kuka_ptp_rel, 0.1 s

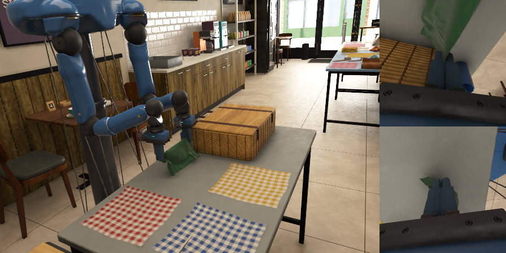R joints -18 -2 113 0 -112 -75, 398 -115 898, 0 0 -100, -100 -5 0, 3. L joints -24 3 108 -12 -115 112, 411 113 900, 0 21 -98, -100 -5 -1, 6. Torso joints 740. Base. Camera 1115 -1030 1451, -49 80 -34, 87 49 -7

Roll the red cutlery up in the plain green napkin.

R: GRIP(0.0)
L: GRIP(0.0)
